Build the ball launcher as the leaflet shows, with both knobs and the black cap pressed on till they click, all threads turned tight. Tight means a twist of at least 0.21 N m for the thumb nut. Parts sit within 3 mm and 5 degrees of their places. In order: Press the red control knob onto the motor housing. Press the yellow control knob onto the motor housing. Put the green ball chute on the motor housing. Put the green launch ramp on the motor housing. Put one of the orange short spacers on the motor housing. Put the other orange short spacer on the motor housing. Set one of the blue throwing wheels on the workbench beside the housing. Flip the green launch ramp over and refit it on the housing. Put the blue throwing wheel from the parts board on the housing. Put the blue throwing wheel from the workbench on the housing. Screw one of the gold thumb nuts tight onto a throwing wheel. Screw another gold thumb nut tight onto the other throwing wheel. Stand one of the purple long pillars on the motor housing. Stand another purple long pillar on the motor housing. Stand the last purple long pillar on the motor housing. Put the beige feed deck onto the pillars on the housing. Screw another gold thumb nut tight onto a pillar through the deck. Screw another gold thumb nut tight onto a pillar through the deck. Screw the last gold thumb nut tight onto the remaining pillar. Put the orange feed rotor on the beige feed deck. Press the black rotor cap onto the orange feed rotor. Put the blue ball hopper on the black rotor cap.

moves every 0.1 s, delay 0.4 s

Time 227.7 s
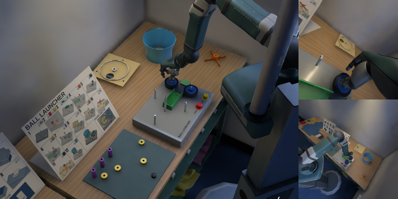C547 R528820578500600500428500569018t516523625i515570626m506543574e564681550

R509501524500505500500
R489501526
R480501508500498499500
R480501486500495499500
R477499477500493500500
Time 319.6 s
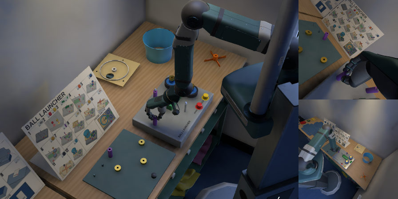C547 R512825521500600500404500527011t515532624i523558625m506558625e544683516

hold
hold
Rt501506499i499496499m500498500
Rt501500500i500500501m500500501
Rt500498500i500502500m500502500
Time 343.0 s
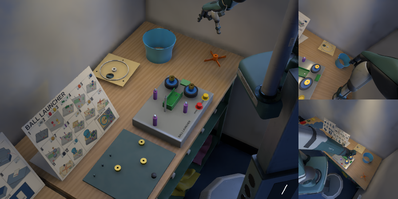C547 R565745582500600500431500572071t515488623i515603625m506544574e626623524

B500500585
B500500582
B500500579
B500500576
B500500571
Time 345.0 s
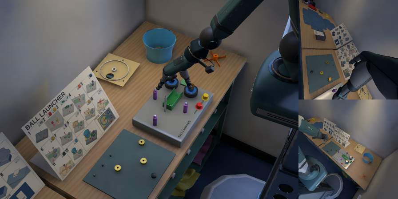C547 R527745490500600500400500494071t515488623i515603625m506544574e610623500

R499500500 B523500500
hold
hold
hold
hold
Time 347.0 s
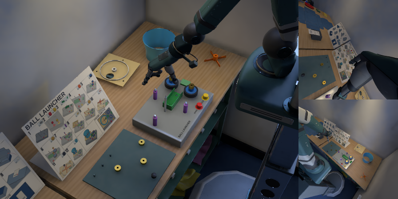C547 R514745497500600500400500494071t515488623i515603625m506544574e597623506

R500502500
R500505500e500505500
R500509500e501510500
R500513500e502514500
R500516500e501517500
R500520500e500520500
R500523500e499522500
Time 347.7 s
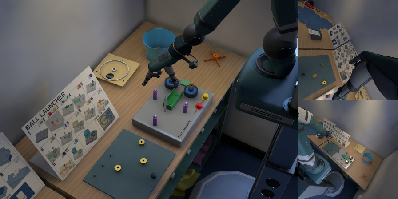C547 R514746497500600500400500494071t515488623i515603625m506544574e597624506

R500527500e496523500
R500527500e495523500
R500524501e498522500
R500522501e500522500
R501522500e500522500
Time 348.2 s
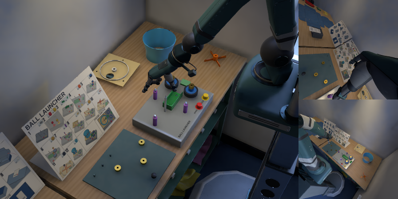C547 R514756496500600500400500494071t515488623i515603625m506544574e597633506

R501521500e501521500
R500521500e500521500
R500521500e501521500
R500522500e500522500
R500521500e501522500
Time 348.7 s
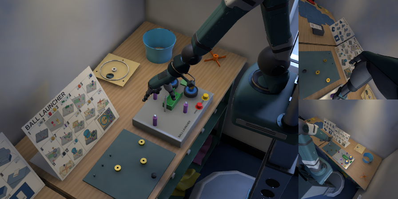C547 R514768497500600500400500494071t515488623i515603625m506544574e596645506

R500521500e501522500
R500522500e500522500
R500522500e500522500
R500521500e501522500
R500522500e500522500
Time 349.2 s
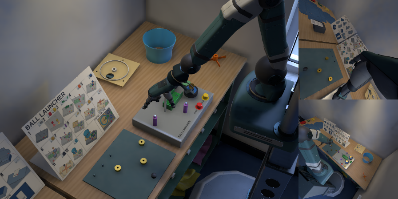C547 R514779497500600500400500494071t515488623i515603625m506544574e596656506

R500522500e500522500
R500523500e499522500
R500521500e500522500
R500521501e501522500
R500521501e501522500
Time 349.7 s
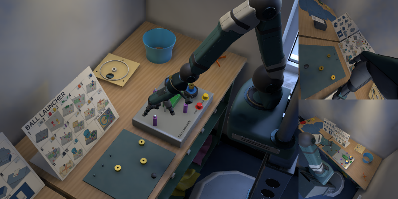C547 R514791496500600500400500494071t515488623i515603625m506544574e596667506

R500523500e500522500
R500523500e499522500
R500522500e500522500
R500521500e501522500
R500522500e501522500
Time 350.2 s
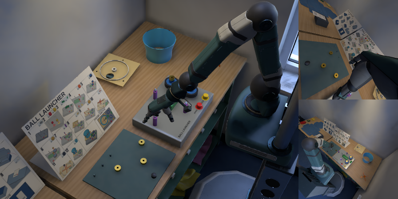C547 R514802497500600500400500494071t515488623i515603625m506544574e596678506

R500522500e500523500
R500521500e501522500
R500521500e501522500
R501523500e500523500
R500523500e500523500
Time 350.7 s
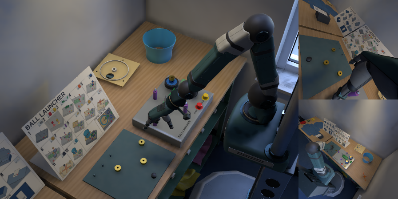C547 R514814497500600500400500494071t515488623i515603625m506544574e596690506

R500520500e503522500
R500515500e506520500
R500511500e505515500
R500508500e501509500
Re499504500
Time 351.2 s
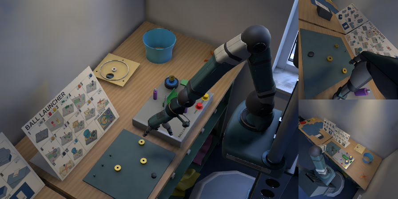C547 R514825497500600500400500494071t515488623i515603625m506544574e596701506

hold
hold
hold
hold
hold
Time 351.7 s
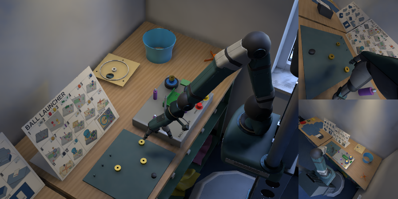C547 R514829496500600500400500494071t515488623i515603625m506544574e598708506

R500493504500501500500
R500486508500502500500
R501481519500505500500
R502480530500508500500
R501478540500511500500
R501478545500512500500
R502481545500512500500
R502485542501511499500
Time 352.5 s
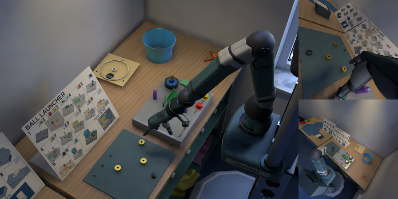C547 R514824500500600500400500497071t515488623i515603625m506544574e602707507

R502490535501509499500
R501495527501506500500
R501499516
hold
R501500503500501500500
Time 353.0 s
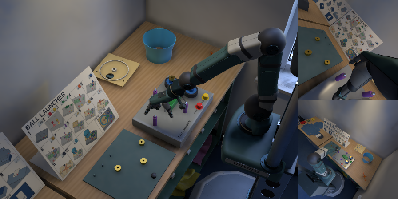C547 R515814520500600499401500517071t515488623i515603625m506544574e611706508

hold
R500500501500500500500
hold
hold
hold
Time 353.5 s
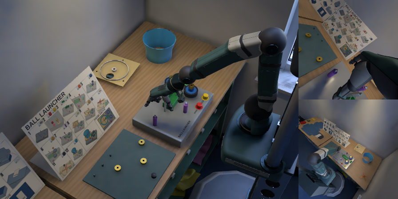C547 R515813527500600500403500522071t515488623i515603625m506544574e611705508

hold
B498500502
B489500511
B475499524
R502499498 B461499537
B450498547
B441497555
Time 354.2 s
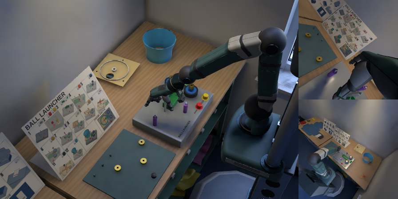C547 R515813526500600500402500522071t515488623i515603625m506544574e612705508

B436496561
R501499499 B434496562
B435496560
B440497555
R500500501 B448498548
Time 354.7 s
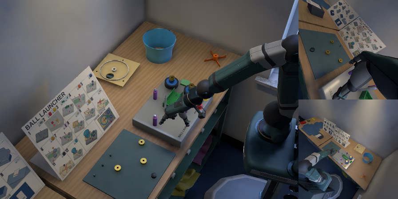C547 R534813499500600500400500507071t515488623i515603625m506544574e629706498

B459498538
B472499527
B487499512
R498501501 B496500498
R498501501 B501500487
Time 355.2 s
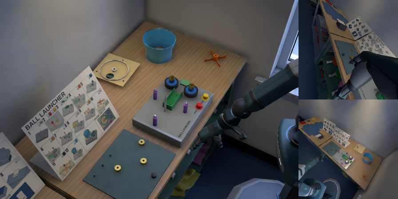C547 R565813470500600500401500487071t515488623i515603625m506544574e660705488

B501500475
B500500463
R500500501 B500500452
R500500501 B500500442
B500500434
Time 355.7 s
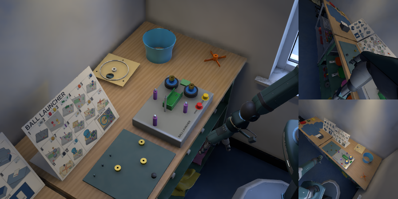C547 R571813469500600500401500486071t515488623i515603625m506544574e667705486

B500500427
B500500422
R500500501 B500500418
B500500416
B500500416
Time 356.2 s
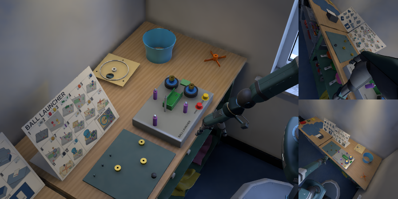C547 R569813492500600500400500505071t515488623i515603625m506544574e667705490

B500500419
B500500423
B500500428
B500500435
B500500443
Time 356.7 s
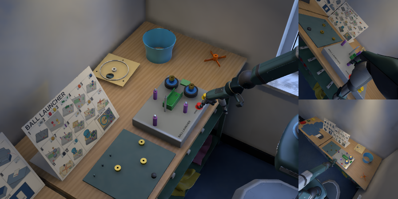C547 R576813527500600500406500534071t515488623i515603625m506544574e669705496

B500500453
R500500500 B500500464
B500500476
R500500499 B500500488
hold
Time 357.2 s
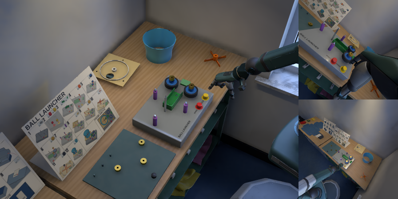C547 R589813552500600500416500555071t515488623i515603625m506544574e672705501

hold
B500500500
hold
R500500500
hold
hold
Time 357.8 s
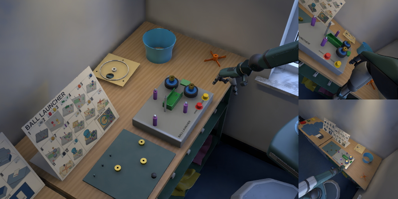C547 R593813557500600500420500560071t515488623i515603625m506544574e673705502

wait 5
B501500501
B509500510
B523501526
R498501501 B539502544
B551503556
B558503564
B560504567
R500500499 B558503565
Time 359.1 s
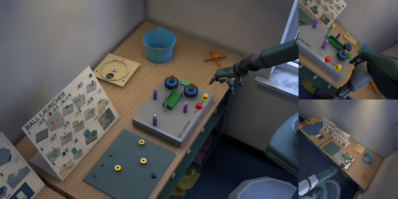C547 R586813557500600500417499556071t515488623i515603625m506544574e670705504

B551503556
B540502542
B524501526
R502499500 B509500509
B501500505
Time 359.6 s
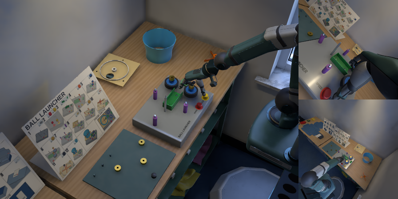C547 R551813552500600500407500536071t515488623i515603625m506544574e646705519

B499500508
B499500511
B500500509
hold
B500500502
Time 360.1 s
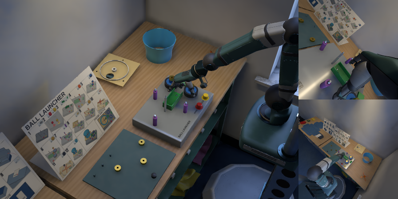C547 R541813548500600500404500530071t515488623i515603625m506544574e636705523

B499500503
B500500504
B500500506
B500500507
B500500508
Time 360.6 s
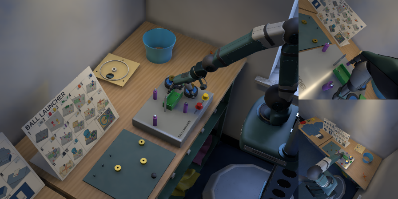C547 R540813546500600500404500528071t515488623i515603625m506544574e636705523

B500500509
B500500509
B500500509
B500500508
B500500508
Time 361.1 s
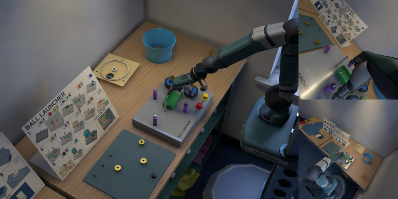C547 R540813543500600500403500525071t515488623i515603625m506544574e635705522

B500500507
B500500506
B500500505
Ri502504499
B500500502
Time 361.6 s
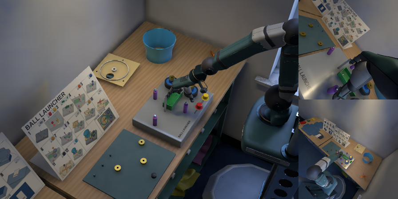C547 R539813540500600500403500522070t515488623i515603625m506544574e635705522

Ri504505499 B505500501
B518500500
R497500498i505505499 B532500500
Ri505507498 B538500499
Ri502503499 B531500499
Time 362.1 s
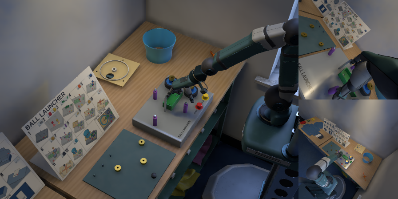C547 R539813539500600500402500522071t515488623i513604624m506544574e635705521

Ri499499500 B516500499
Ri498498501
hold
hold
hold
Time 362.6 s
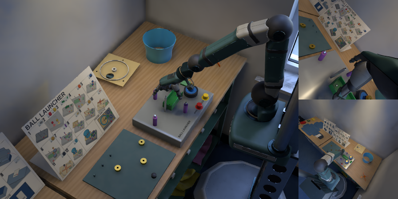C547 R525814545500600500402500521073t515488623i517608623m506544574e623705527

hold
hold
hold
hold
hold
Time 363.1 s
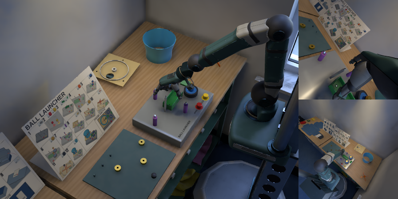C547 R525813545500600500402500521071t515488623i516604624m506544574e622705527

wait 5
R495497506500501500500t500510501i499493501
R488495513501502500500t500517501i499487501
R480496522503501500500t500515501i499488501
R474500528506498501500t500513500i500493499
R468502534509494501500t500513500i500493499
R465505538512492502500t500507500i500491499
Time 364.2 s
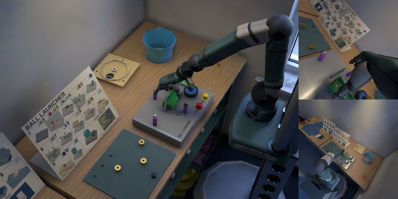C547 R525813545500600500402500522068t515490623i515602625m506544574e621706528

R463507541514490502500t500505500i500490500
R463508541515489502500t500503500i500495500
R463509540516488501500i500496500
R463510540516488501500t501505500i501494500
R463511540516489501500t500501500i500499500
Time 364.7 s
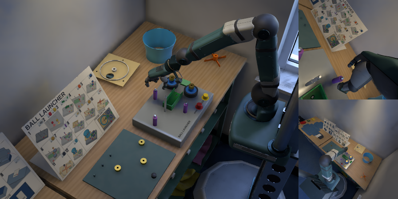C547 R511813560498599512401497516037t515512624i515585625m506544574e608708532

R463511540515489500500t501506499i501493499m500500499
R464512540515490500500t500499500i500502500m500500501
R464513540514491500500
R464514539513492500500m500500501
R463514539511494500500
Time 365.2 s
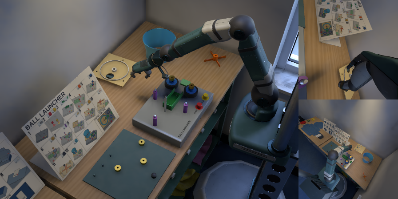C547 R492817581493593536400494495028t515517624i515576625m506544574e590716541

R463515540508497500500
R464517539505499500500
R468517535503500501500
R473517529502501501500
R481516520501501501500
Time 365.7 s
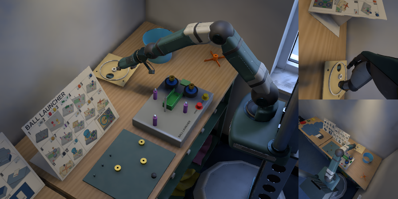C547 R473824602488583555402499480029t515516624i515578625m506544575e574730551

R487517513
R494513506
R498509502
R500505500500500501500
hold
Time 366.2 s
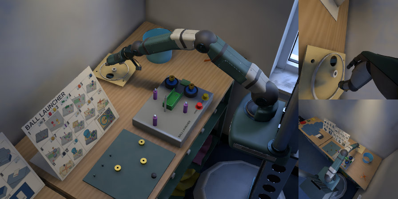C547 R458832618489580559402501480030t515516624i515578625m506544575e562748560

hold
hold
R502506500t500506500i500495500
R503513500
R503516500500500500500i500495500
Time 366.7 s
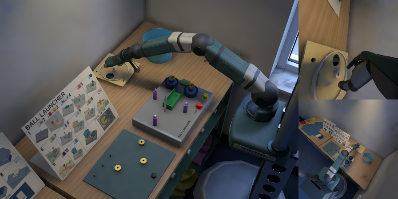C547 R457837620488580559402500480030t515516624i515578625m506544575e560753561

R501514500t500504500i500495500
R500511500t500504500i500495500
R500507500t500504500i500495500
R500503500t500504500i500495500
Rt500504500i500495500
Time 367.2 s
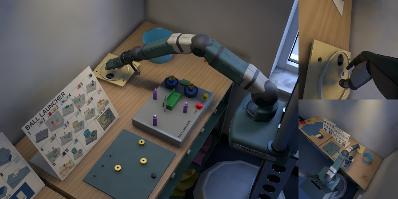C547 R457841619488580559402500480022t515522624i515573625m506544575e560754562

Rt500505500i500494500
Rt500505500i500494500
Rt501500500i501493500
R500501501499501500500t501504499i501495499m500500499
R501501501496503499500t502512497i502488496m500500497
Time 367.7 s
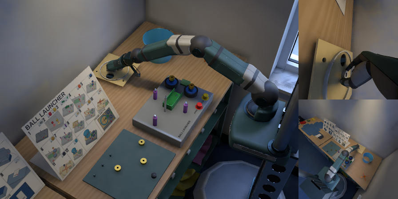C547 R457844619488580559402500480014t515526625i515567626m506544575e559756562

R502501501493505498500t502519494i503483493
R503500500489509498500t502520494i503481493m500500497
R503499500486512498500m500500497
R504499500483515499500m500500497
R505499500482518500500t502514496i502487496m500500497
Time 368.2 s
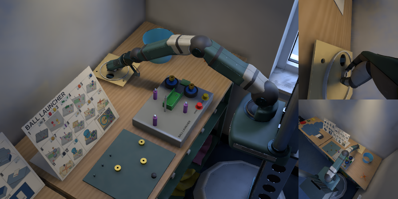C547 R457844619490582557401500483010t515528624i515563626m506544573e559756562

R506499500482520501500t502509498i501492498m500500497
R506499500483520502500m500500497
R504499501484521503500m500500497
R503499503484521504500t504511498i501491498m500500497
R502499504485522505500t505513497i502489497m500500497
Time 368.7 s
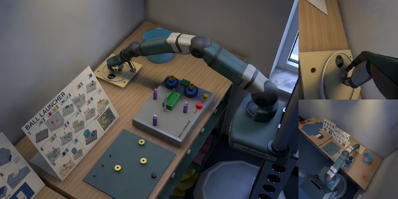C547 R460843618502594533400499508010t513529624i515562625m506544569e559757563

R502500504486522507500t505515496i502488496m500501498
R502500503487522508500t504510498i501492498m500501498
R502500503487521508500
R502500503487521509500
R502501502488521511500t504509498
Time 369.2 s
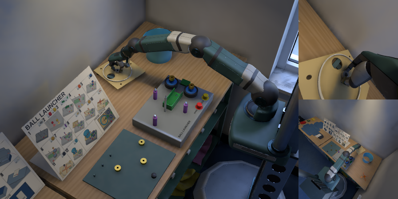C547 R461843618502600504410500544010t514529625i516563626m507544564e560759565

R503501502489521513500
R504501502489520513500
R504501502491517512500t503511497i501489497
R503501501492514511500t503509498i501491498
R502501500495510509500
